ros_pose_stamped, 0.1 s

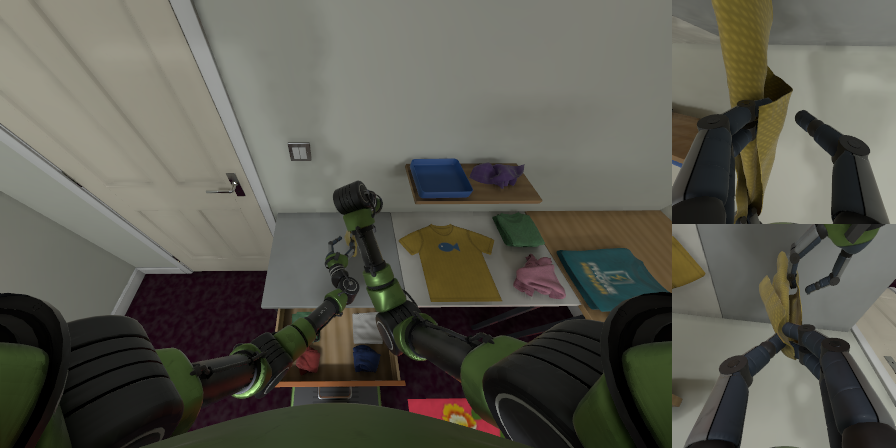R 587 -87 1115, 34 10 -93, -27 96 0, 0, tips 0 -5 147, 12 7 148, -12 6 147. L 594 -37 938, 94 -29 -20, 30 95 0, 24, tips 0 21 146, 12 -20 146, -12 -20 146. Base. Head 0 55. Camera 106 0 1760, 57 0 -82, 0 -100 0
right_pose: {position: {x: 0.5871, y: -0.0873, z: 1.1155}, orientation: {x: -0.135, y: 0.974, z: 0.025, w: 0.180}}
right_gripper: {position: 0.0000}
right_thumb: {thumb_x: 0.0000, thumb_y: -0.0049, thumb_z: 0.1468}
right_index: {index_x: 0.0115, index_y: 0.0068, index_z: 0.1484}
right_middle: {middle_x: -0.0115, middle_y: 0.0063, middle_z: 0.1474}
left_pose: {position: {x: 0.5938, y: -0.0369, z: 0.9375}, orientation: {x: 0.118, y: 0.764, z: -0.095, w: 0.627}}
left_gripper: {position: 0.0239}
left_thumb: {thumb_x: 0.0000, thumb_y: 0.0212, thumb_z: 0.1455}
left_index: {index_x: 0.0115, index_y: -0.0198, index_z: 0.1463}
left_middle: {middle_x: -0.0115, middle_y: -0.0199, middle_z: 0.1461}
base: {forward: 0.0000, left: 0.0000, turn_left: 0.000}
head: {pan: -0.001, tilt: 0.959}

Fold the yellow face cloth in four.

right_pose: {position: {x: 0.5872, y: -0.0873, z: 1.1155}, orientation: {x: -0.135, y: 0.974, z: 0.025, w: 0.180}}
right_gripper: {position: 0.0002}
right_thumb: {thumb_x: 0.0000, thumb_y: 0.0112, thumb_z: 0.1386}
right_index: {index_x: 0.0115, index_y: -0.0058, index_z: 0.1427}
right_middle: {middle_x: -0.0115, middle_y: -0.0052, middle_z: 0.1421}
left_pose: {position: {x: 0.5938, y: -0.0371, z: 0.9376}, orientation: {x: 0.118, y: 0.764, z: -0.095, w: 0.627}}
left_gripper: {position: 0.0236}
left_thumb: {thumb_x: 0.0000, thumb_y: 0.0215, thumb_z: 0.1451}
left_index: {index_x: 0.0115, index_y: -0.0192, index_z: 0.1461}
left_middle: {middle_x: -0.0115, middle_y: -0.0193, middle_z: 0.1461}
base: {forward: -0.0001, left: 0.0000, turn_left: 0.000}
